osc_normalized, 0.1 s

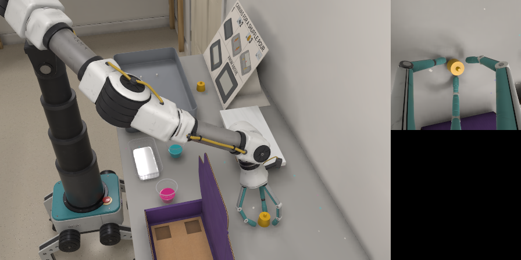R 601 -550 18, 22 -26 -94, -38 -91 17, 54, tips 0 -33 199, 29 16 199, -29 17 199. Base. Camera 261 -1229 1044, 14 73 -67, 98 -19 0

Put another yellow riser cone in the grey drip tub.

[0.000, 0.000, 0.000, 0.000, 0.000, 0.000, 0.48, 0.000, 0.009, 0.000, -0.007, -0.003, 0.000, 0.006, -0.003, 0.000, 0.000, 0.000, 0.000]
